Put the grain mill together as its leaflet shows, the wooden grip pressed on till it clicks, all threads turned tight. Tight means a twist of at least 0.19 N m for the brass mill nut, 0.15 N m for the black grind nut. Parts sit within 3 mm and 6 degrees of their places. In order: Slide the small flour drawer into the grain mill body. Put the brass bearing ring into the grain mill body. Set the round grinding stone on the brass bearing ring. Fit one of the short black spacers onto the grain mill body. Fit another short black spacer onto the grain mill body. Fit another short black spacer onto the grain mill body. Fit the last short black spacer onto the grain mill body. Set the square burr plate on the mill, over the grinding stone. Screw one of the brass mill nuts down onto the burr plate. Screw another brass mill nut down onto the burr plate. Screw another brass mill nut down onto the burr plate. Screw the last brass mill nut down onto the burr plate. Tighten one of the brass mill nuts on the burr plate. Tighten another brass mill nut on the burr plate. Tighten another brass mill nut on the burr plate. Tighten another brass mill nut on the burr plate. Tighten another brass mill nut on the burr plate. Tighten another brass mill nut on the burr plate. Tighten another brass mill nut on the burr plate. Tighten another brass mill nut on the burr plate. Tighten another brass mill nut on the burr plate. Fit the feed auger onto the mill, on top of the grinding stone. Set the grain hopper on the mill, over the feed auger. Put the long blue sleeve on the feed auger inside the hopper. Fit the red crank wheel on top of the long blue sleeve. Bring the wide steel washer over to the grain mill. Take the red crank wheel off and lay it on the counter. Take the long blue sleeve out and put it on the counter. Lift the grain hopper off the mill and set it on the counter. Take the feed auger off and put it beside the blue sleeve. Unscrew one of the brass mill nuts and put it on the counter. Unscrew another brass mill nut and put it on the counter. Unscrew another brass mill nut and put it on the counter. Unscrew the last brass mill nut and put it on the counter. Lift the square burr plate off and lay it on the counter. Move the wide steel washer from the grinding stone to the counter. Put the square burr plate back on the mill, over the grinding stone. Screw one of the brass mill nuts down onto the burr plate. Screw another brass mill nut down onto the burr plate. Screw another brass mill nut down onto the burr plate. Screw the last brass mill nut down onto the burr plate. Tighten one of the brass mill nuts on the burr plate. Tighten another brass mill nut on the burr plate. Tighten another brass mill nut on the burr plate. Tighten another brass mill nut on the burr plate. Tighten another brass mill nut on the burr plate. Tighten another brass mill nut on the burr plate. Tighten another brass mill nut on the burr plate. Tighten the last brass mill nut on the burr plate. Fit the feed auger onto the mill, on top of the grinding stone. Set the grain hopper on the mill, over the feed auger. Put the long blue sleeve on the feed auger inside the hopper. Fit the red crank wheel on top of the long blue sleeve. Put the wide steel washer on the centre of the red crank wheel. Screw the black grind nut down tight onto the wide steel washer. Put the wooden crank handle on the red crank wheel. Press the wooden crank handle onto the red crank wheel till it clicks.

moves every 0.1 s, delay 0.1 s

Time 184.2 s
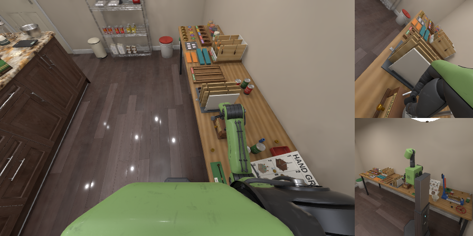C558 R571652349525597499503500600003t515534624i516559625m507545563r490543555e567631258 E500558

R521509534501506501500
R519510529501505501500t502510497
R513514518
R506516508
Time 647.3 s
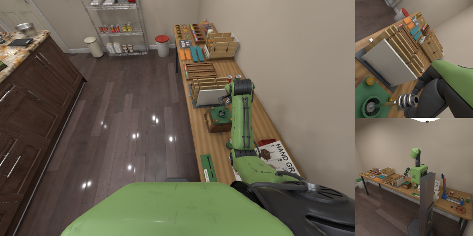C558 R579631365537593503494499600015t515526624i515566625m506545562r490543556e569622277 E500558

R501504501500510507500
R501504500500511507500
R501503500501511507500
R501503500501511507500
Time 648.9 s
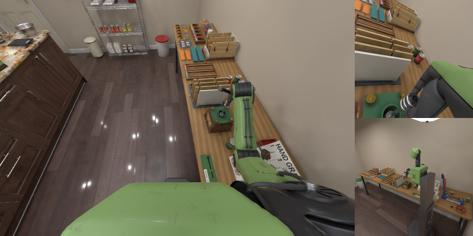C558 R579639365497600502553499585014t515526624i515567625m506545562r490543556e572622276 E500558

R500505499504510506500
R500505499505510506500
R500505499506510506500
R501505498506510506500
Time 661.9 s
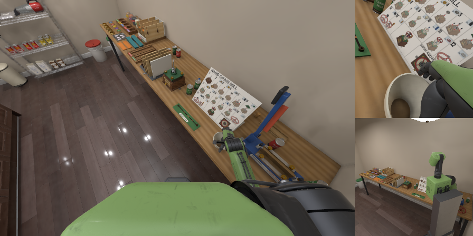C558 R575683321500600500536500593096t515471613i521623614m504623615r488623611e574630225 E500558

Rt500504502i500494504m500496503r500496503
Rt500505503i500493505m500495504r500495504
Ri500493505m500495504
Ri500493504m500495504r500495503
Rt500501501i500493504m500495503r500495503
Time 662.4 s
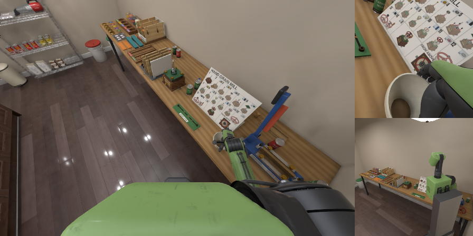C558 R575683321500600500536500593096t515476616i521615619m504617619r488618615e574630225 E500558

Rt500501501i500498501m500494503r500495503
Rt500503502m500494503r500496503
Rt500500499m500495503r500496503
Rt500499499m500496503r500496503
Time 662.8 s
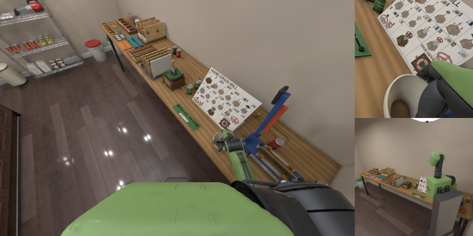C558 R575683321500600500536500593096t515477617i521613620m504611623r488612619e574630225 E500558

Rt500503501i500497501m500500499r500494503
Rt500509504i500494502m500499499
Rt500514505i500492503m500497499
Ri500492503m500494501
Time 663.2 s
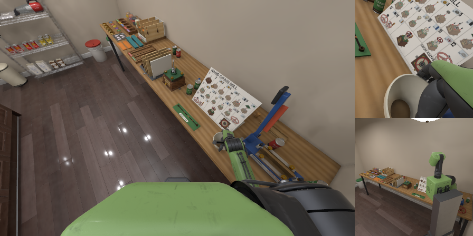C558 R575683321500600500536500593096t516481619i521612621m504611623r488608621e574630225 E500558

Ri500490504r500497501
Rt498508502m500493502r500496501
Rt498507502m500492502
Rt497507502
R501498500
R501487501500502500500
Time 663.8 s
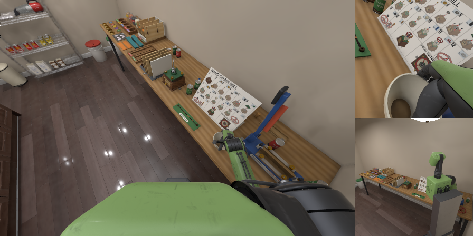C558 R574683321500600500536500593096t516481620i521613621m504611623r487608621e574630225 E500558

R502473505500504500500t498507501
R504464519501504499500
R506462531500505498500
R507462538500505498500
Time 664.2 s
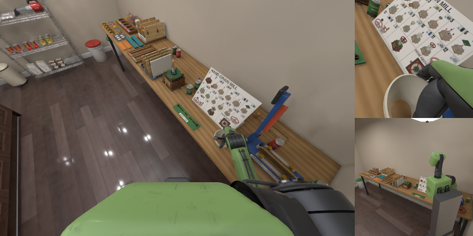C558 R575674324500600500540500592096t516481619i521612621m504610623r487607621e576630228 E500558

R507462538500505498500
R508460536500504499500t497506502r501497501
R508457533500505499500
R507455530500505499500
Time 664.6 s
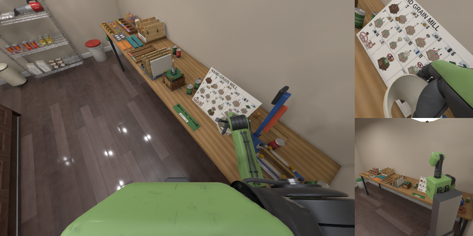C558 R578658340503600500546499589096t516481619i521612621m504610623r487607621e576630247 E500558

R506454528501504500500
R505453525501504500500
R505451522500505500500
R504449519500505501500
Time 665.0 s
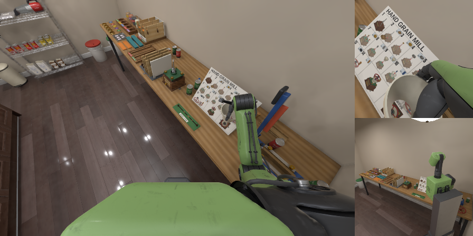C558 R581639352503600501552498585096t515480619i521611621m504610623r488607622e576625265 E500558

R503450517500504501500
R502453513500503501500
R501460509500503501500
R501476504
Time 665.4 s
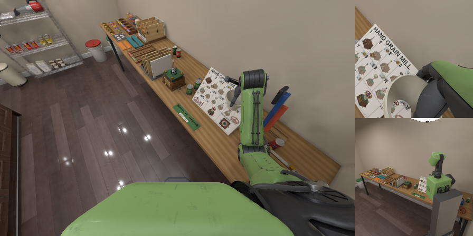C558 R582619359501600500557499582096t515480619i521611621m504610623r488607622e576617282 E500558

R500491501
hold
Rt499507502i499491503m501493501
hold
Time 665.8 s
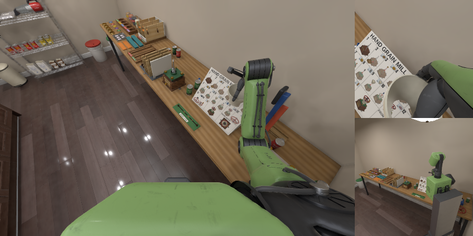C558 R582613360500600500558500581096t515480619i521611621m504610623r488607622e576614286 E500558

B505500503
B514500508
R500500501 B525500515
B534501522
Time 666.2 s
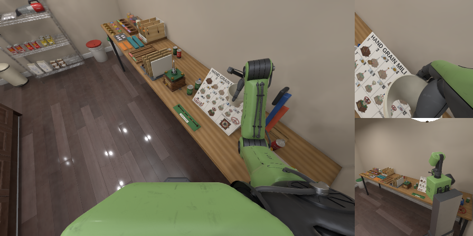C558 R582612361500600501558499581096t515480619i521611621m504610623r488607622e576614288 E500558

B543501528
R498501504 B551502532
B559502535
B564502539
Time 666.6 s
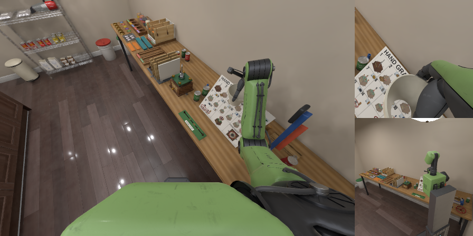C558 R582613360500600500558500581096t515480619i521611621m504610623r488607622e576614286 E500558

B567502541
B569503544
R499499501500500500500 B570503544
B570503542
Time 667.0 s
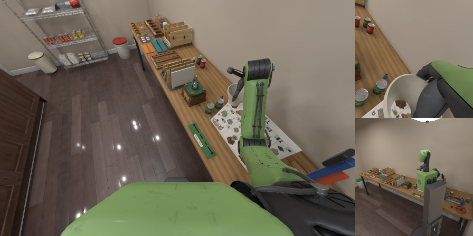C558 R582613360500600500558500581096t515480619i521611621m504610623r488607622e575614286 E500558

B568503541
B564503539
B559502535
B552502531
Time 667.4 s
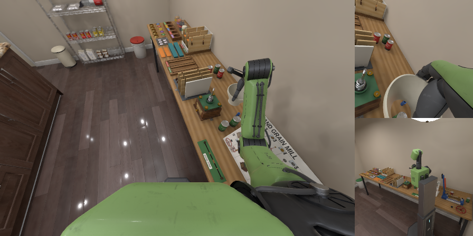C558 R582613360500600500558500581096t515480619i521611621m504610623r488607622e575614286 E500558

B544502527
Rt499507502m500493501r501496501 B536501522
R500498496 B526501514
B516501509
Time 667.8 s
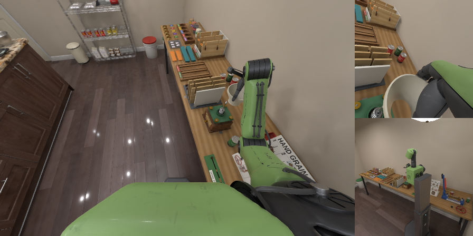C558 R582613360500600500558500581096t516480619i521611621m504610623r488606622e576614285 E500558

hold
hold
hold
hold
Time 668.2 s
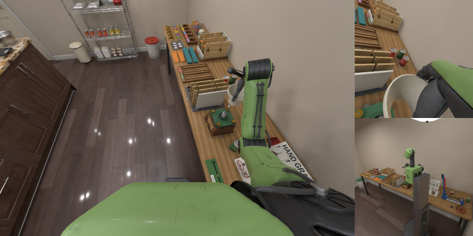C558 R582613360500600500558500581096t516480619i521611621m504610623r488606622e576614286 E500558

hold
hold
hold
hold
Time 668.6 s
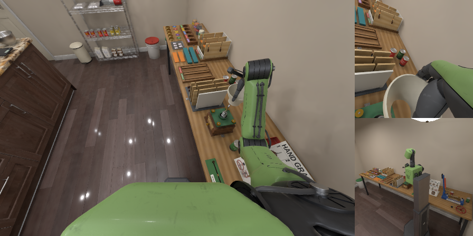C558 R582613360500600500558500581096t516480619i521611621m504610623r488606622e576614286 E500558

R499499499 B500500500
R495503500500498500500
R492507501500496500500
R493511501
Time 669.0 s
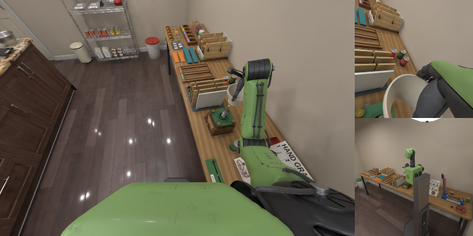C558 R581613361500600500558500582096t516480619i521611621m504610623r488606622e575614286 E500558

R497512500
R499508499500499500500
hold
hold
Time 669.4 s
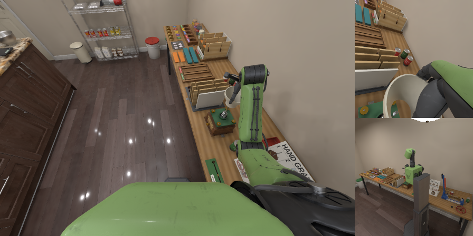C558 R580618361500600500555500584096t516480619i521611621m504610623r488606622e574616284 E500558

R498510502500499500500
R497521503500498500500
R498530502500498500500
R500532501500498500500
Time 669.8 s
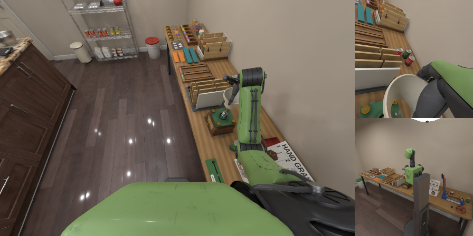C558 R579622361500600500554500584096t516480619i521611621m504610623r488606622e573618282 E500558

R500535499500498500500
R500535499500497500500
R499534500500497500500
R499532500
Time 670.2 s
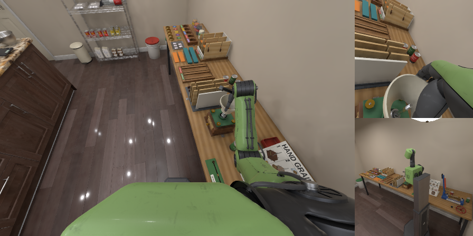C558 R579637361500600500551500586096t516480619i521611621m504610623r488606622e572622275 E500558

R499527500500498500500
R500520499
R500510500501499500500
hold
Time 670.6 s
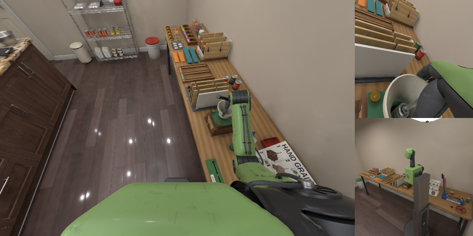C558 R579648361500600500548500588096t516480619i521611621m504610623r488606622e571625270 E500558

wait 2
Rt497508502
hold
R500502499
R500505499499499500500
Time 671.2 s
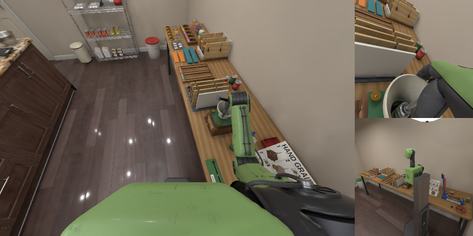C558 R579649361500600500548500588096t516480619i521611621m504610623r488606622e571625270 E500558

R499506500
R499505501500499500500
hold
hold
